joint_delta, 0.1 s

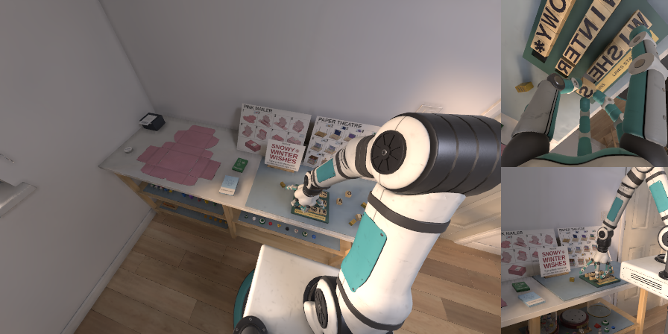R joints -13 21 135 -7 16 -144, 452 80 67, 14 0 -99, -95 30 -13, 25, tips 0 -19 147, 96 -31 142, 13 18 147, -11 17 146, -96 -31 142. Torso joints 688. Base. Camera 14 210 828, 59 19 -78, 30 -95 0

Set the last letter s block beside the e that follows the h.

R498500499490503512485t500504498i500500499m496493497r502499499l500500500
